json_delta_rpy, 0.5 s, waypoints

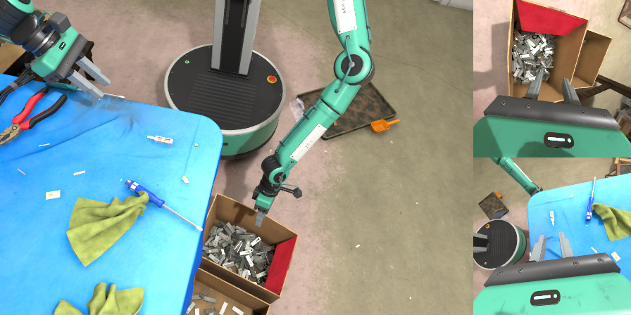R 703 -189 906, 0 66 -75, 100 0 0, 28. L 681 245 369, 40 -1 -92, 89 -25 39, 42. Camera 1188 130 1489, -55 -1 -84, -17 98 11

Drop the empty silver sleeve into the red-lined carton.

{"done": true}
